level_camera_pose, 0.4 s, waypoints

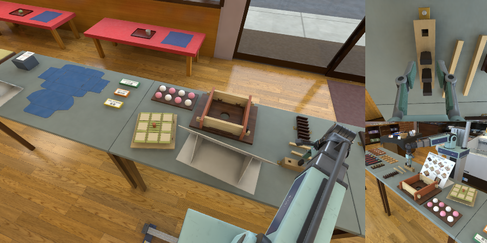R 600 795 370, 0 100 1, 32 -1 95, 38. Base. Camera 886, 0 79 61, 100 0 0
R650699343500600501532499595038 B500500500

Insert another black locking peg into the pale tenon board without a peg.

R650706343500600500532500595038
